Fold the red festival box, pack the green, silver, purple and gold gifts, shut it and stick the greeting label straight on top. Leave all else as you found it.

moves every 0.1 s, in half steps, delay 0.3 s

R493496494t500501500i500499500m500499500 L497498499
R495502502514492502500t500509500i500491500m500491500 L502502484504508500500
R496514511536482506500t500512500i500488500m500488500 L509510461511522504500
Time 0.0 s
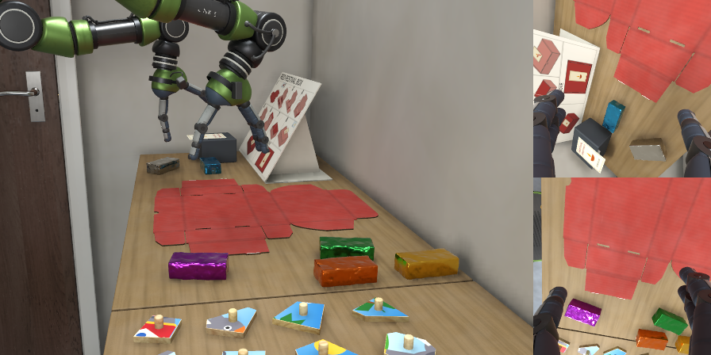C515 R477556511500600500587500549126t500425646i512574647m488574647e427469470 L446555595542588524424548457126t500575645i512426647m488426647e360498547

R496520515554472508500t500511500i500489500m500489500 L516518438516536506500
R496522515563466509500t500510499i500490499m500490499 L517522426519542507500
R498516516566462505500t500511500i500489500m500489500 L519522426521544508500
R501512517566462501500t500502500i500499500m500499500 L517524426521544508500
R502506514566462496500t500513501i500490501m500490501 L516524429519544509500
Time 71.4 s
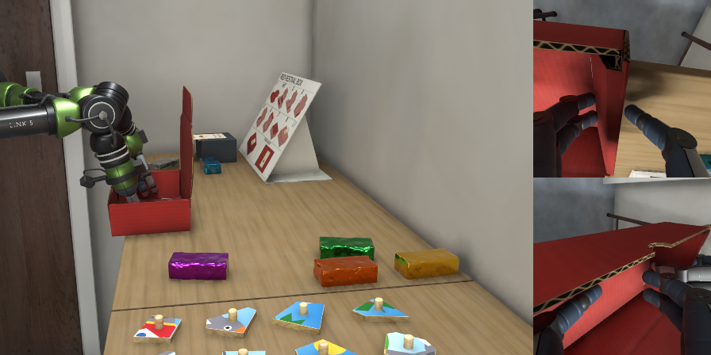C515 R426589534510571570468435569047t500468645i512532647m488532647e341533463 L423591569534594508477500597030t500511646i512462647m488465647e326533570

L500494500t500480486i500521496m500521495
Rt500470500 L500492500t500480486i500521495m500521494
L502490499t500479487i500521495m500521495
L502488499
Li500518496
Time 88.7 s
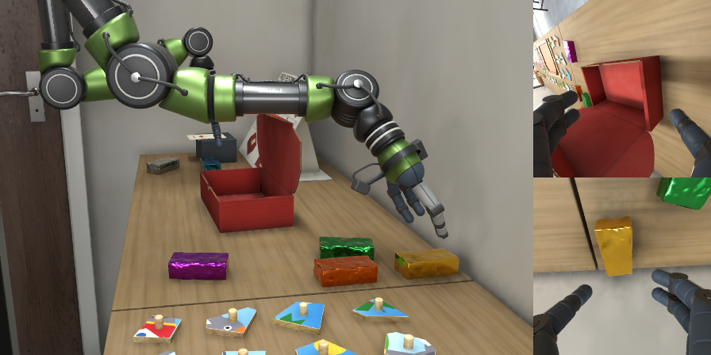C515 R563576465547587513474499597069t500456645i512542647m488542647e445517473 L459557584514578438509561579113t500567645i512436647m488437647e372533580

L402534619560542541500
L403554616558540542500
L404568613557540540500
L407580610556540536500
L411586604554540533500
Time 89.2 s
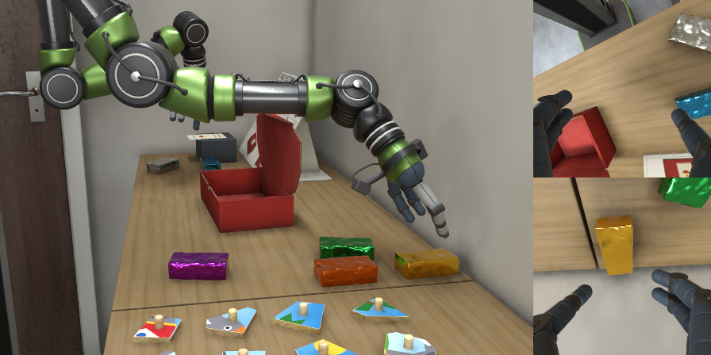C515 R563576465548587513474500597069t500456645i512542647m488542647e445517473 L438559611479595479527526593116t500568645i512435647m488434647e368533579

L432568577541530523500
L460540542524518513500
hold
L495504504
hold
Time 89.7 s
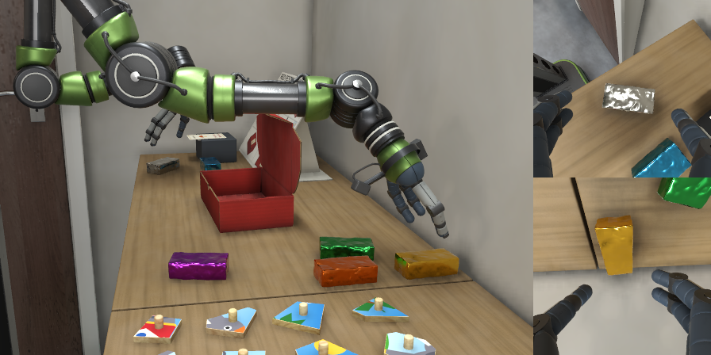C515 R563576465548587513474500597069t500456645i512542647m488542647e445517473 L420574632457588521547502588116t500568645i512435647m488434647e355532574

hold
hold
hold
R497498499 L496500502
hold
hold
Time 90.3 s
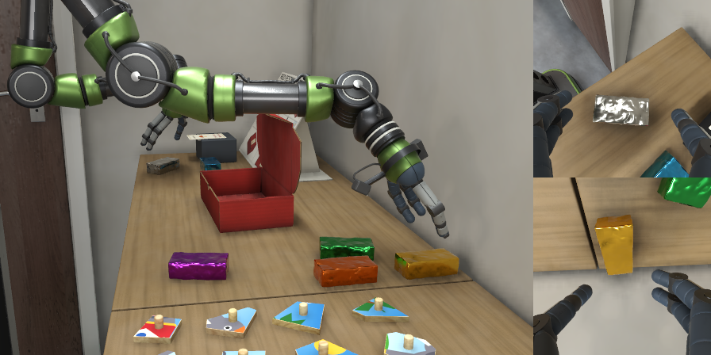C515 R563576465548587513474500597069t500456645i512542647m488542647e445517473 L420575633456587524548501587116t500568645i512435647m488434647e355531574

R497496499
hold
hold
hold
R498532496 L498532501
R498562495 L497562503
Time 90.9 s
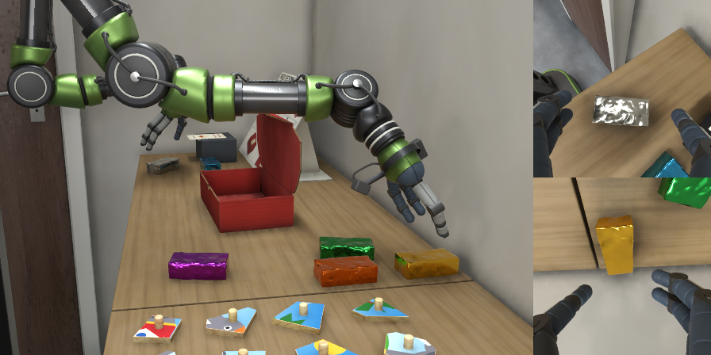C515 R563575465548587513474500597069t500456645i512542647m488542647e445517473 L419576634456587524548501587116t500568645i512435647m488434647e355531574

R498578495 L498580505502498499500
R497572497 L498574505
R497560499 L499562503
R496550500t500504500i500496500m500496500 L498552501500500500500t500496500i500504500m500503500
R496534502t500512500i500488500m500488500 L497534499t500488500i500511500m500511500
Rt500512500 L497518499t500488500i500511500
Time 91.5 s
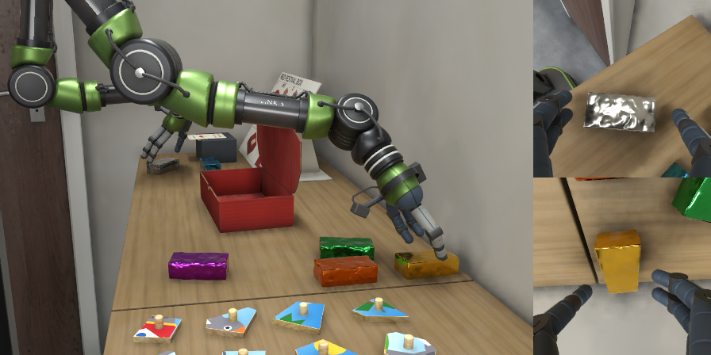C515 R563586464548587513474500597069t500456645i512542647m488542647e448515473 L419586634456587524548500588116t500568645i512435647m488434647e355532574

Rt500512500i500488500m500488500 Lt500488500i500511500m500511500
Rt500502500i500498500m500498500 Lt500497500i500500499m500499500
Rt500505499i500495499m500496499 Lt500497500i500502500m500503500
Rt500508498i500493498m500494498 Lt500494501i500506501m500506501
Rt500509498m500493499 Lt500491501i500508501m500508501
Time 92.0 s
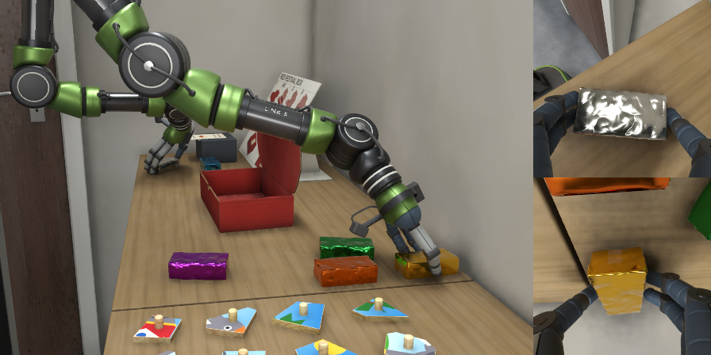C515 R563593465548587513474500597047t500468646i512533647m488531647e451513473 L419594634456587524548500588094t500555646i512445647m488443647e356532574

Rt500508498i500492499m500493499
Rm500492499 Lt500492500i500509500m500509500
R497496499 L498498501
R497486499 L498486501i500509500
R499468498 L498468501t500492500
R499436498 L498432501
R497414499 L497402499
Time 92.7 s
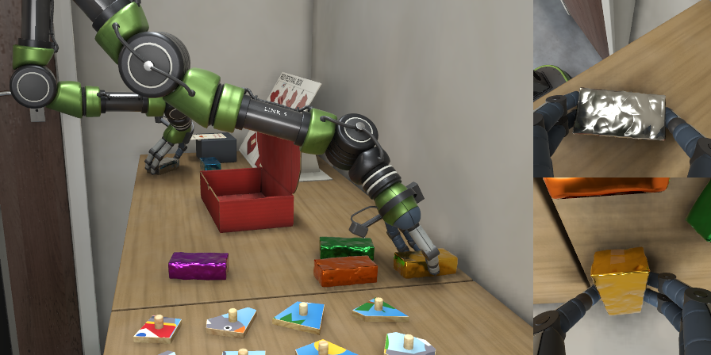C515 R562593465548587513474500597041t500471645i512529646m488529647e451513473 L419593634456587524548500588088t500552646i512447646m488447647e356532574

R498428501 L497378499
R496458502 L497378499
R498486501 L498412501
hold
L498486501
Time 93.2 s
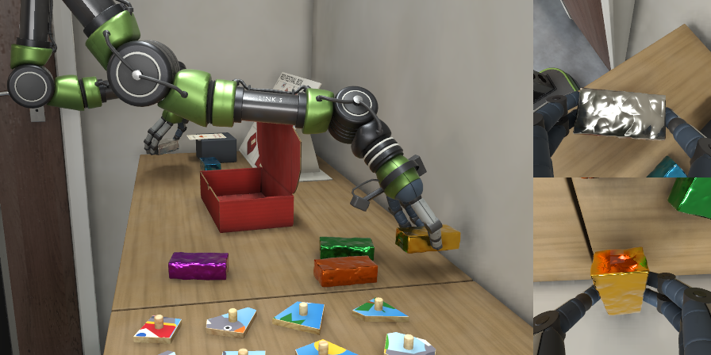C515 R562581464548587513474500597041t500470645i512529646m488529647e446516473 L419576634456587524548500588088t500552646i512447646m488447647e355531574

hold
hold
hold
L529490458503516497500
L560482418506532493500
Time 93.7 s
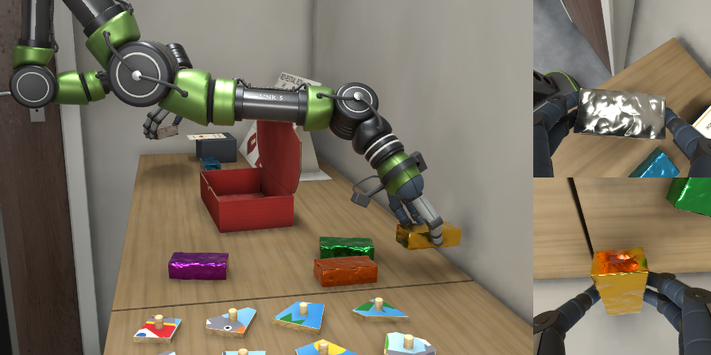C515 R563581464548587513474500597041t500470645i512529646m488529647e446516473 L419568634456587524548500588088t500552646i512447646m488447647e356532574

L584478385508544490500
L589480376508548490500
L592486373508548488500
L592492373508548488500
L593498375508548488500
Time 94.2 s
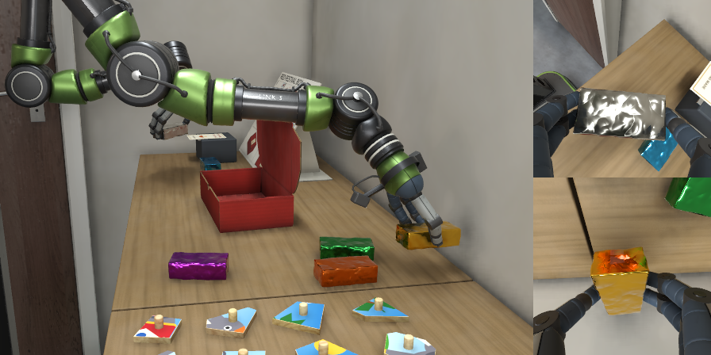C515 R563581464548587513474500597041t500470645i512529646m488529647e446516473 L429566622464587534562495578088t500552646i512447646m488447647e354531577

L593502375508548488500
L593510375506548489500
L593514375506548489500
L591522376507542490500
L592526377505534491500
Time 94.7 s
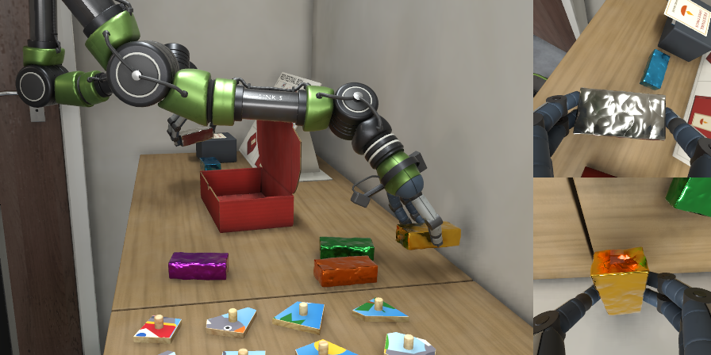C515 R563581464548587513474500597041t500470645i512529646m488529647e446516473 L451565594488586550586484549088t500552646i512447646m488447647e361532583

L594532378502522495500
L589538385499512498500
L569554420494506511500
L543572459490502526500
L520584491488500532500
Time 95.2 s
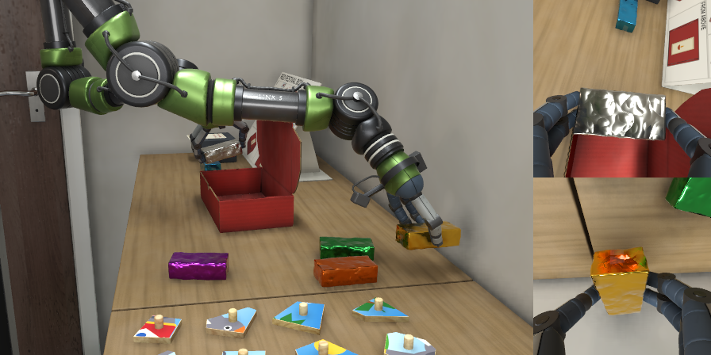C515 R563580464548587513474500597041t500470645i512529646m488529647e446516473 L469570570503584554593478528088t500552646i512447646m488447647e373533579

L508586503489500529500
L502578504492500521500
R488496503 L499564503t500494500i500505500m500505500
R447488509501500497500 L498542501t500498500i500502500m500502500
R398480517502500495500 Lt500501500i500499500m500499500
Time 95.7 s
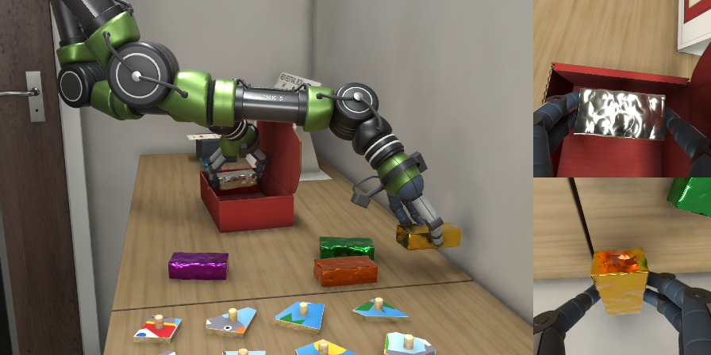C515 R563581464548587513474500597041t500470645i512529646m488529647e446517473 L477588563488586549596498528088t500552646i512447646m488447647e390530570

R358474527501500493500 Lt500502500i500498500m500498500
R344470533501500493500 L496490502t500503500i500497500m500496500
R343470540501500493500 L496448502500500496500t500504500i500496500m500495500
R346472548503498492500 L496402502500500491500
R350476557503498492500 L487378506497500475500t500503500m500499500
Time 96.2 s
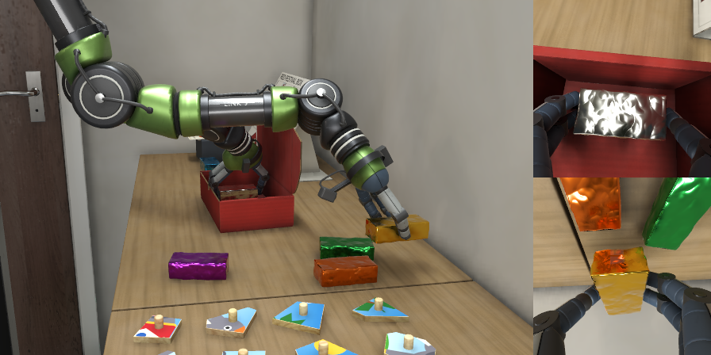C515 R543577468551585513474500597041t500470645i512529646m488529647e424528473 L477593563486586548596500528093t500555645i512445646m488445646e392530569

R355478568503498492500 L472386517493498461500
R361480580503500492500 L452432539470494459500
R367482593503498492500 L440474562444490464500t500496500i500505500m500505500
R379486605502498490500 L446496579425490470500t500488500i500513500m500513500
R390492616502498490500 L462490585418492473500t500488500i500513500
